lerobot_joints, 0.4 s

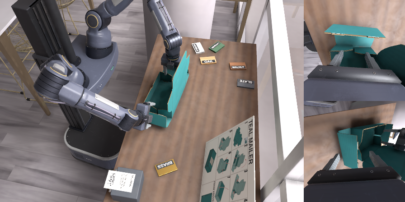R joints 34 43 22 96 15 45 -28, 504 -187 95, 13 69 -71, -3 72 69, 95. L joints -1 49 16 89 -41 55 -50, 517 109 79, 1 1 -100, 100 -1 1, 68. Torso joints 522. Base. Camera 810 -831 1112, -25 56 -79, 93 36 -5
{"right_j1.pos": 33.6, "right_j2.pos": 42.7, "right_j3.pos": 22.0, "right_j4.pos": 95.6, "right_j5.pos": 14.8, "right_j6.pos": 44.6, "right_j7.pos": -28.0, "right_grip.pos": 86, "left_j1.pos": -1.4, "left_j2.pos": 49.3, "left_j3.pos": 16.1, "left_j4.pos": 89.2, "left_j5.pos": -40.8, "left_j6.pos": 54.6, "left_j7.pos": -50.4, "left_grip.pos": 62, "t1.pos": 522.0, "forward.pos": 0.0, "left.pos": 0.0, "turn_left.pos": 0.0}

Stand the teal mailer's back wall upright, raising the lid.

{"right_j1.pos": 34.5, "right_j2.pos": 43.7, "right_j3.pos": 22.2, "right_j4.pos": 96.3, "right_j5.pos": 16.6, "right_j6.pos": 42.0, "right_j7.pos": -27.6, "right_grip.pos": 86, "left_j1.pos": -1.0, "left_j2.pos": 50.2, "left_j3.pos": 15.7, "left_j4.pos": 89.8, "left_j5.pos": -41.1, "left_j6.pos": 53.4, "left_j7.pos": -50.1, "left_grip.pos": 63, "t1.pos": 521.1, "forward.pos": 0.0, "left.pos": 0.2, "turn_left.pos": 0.0}
